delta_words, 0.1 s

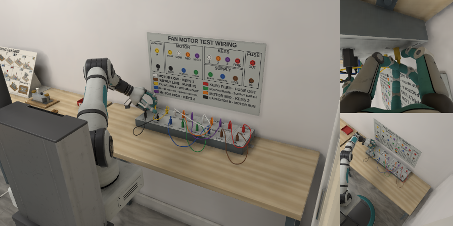R -111 731 1495, 81 58 5, 50 -73 46, 0, tips 0 -4 132, 29 -10 147, 6 5 134, -5 6 133, -111 -36 129. Base. Camera 814, -2 46 89, 100 5 0

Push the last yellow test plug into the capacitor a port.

R right 1 down 5 near 2 tipnear 1t500494501i568478494m499502499r499501499l498499500 B500500500
